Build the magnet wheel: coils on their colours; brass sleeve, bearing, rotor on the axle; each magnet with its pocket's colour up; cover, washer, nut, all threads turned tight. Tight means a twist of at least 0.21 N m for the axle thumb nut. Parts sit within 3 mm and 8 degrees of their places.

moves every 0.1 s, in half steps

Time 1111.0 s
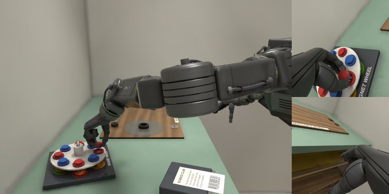C516 R592605531465593497442480579081t513490603i518589604m503590605r489590602l476588586e677603476 L462590428501600500595499470018t513476604i520446605m504445605r492464547l482465543e521527357

Lt501487496i499507498m501505498
Lt501488496
Lt501489497i499506498m500504498
Lt501490497
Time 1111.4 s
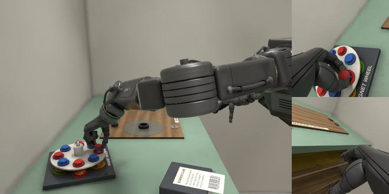C516 R592605531465593497442480579081t513490603i518589604m503590605r489590602l476588586e678603476 L462591428500600500596500470018t513476604i520446605m505445605r492464547l482465543e520528357

Lt501488497m500505498
Lt501485496i499508498m500506498
Lt502483494i499509497m500507497
L504496501
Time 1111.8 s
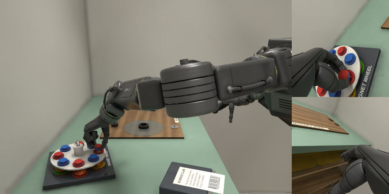C516 R592605531465593497442480579081t513490603i518589604m503590605r489590602l476588586e678603476 L462591428500600500596500470018t513476604i520446605m505445604r492464547l482465543e520528357

Li498510497m500509497
Lt502483495
hold
hold
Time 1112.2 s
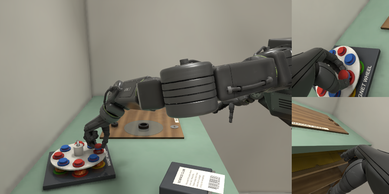C516 R592605531465593497442480579081t513490603i518589604m503590605r489590602l476588586e677603476 L462591428500600500596500470018t513476604i520446605m505445605r492464547l482465543e520528357

L503500499
L502506501503500499500t501485496i499508498m500506498
L502510501t501488496i499507498m500505498
L502510501t501489497i499506498
